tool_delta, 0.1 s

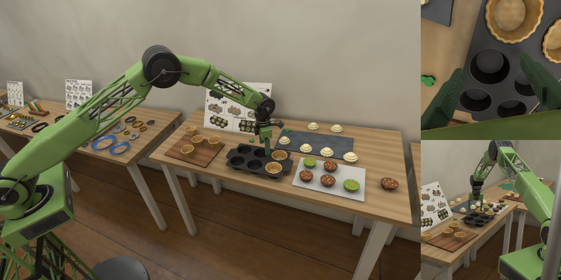R 137 750 918, 0 100 0, 11 0 -99, 84. Base. Camera 822, -11 58 81, 98 18 0

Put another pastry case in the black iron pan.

R457466494500500500500 B500500500
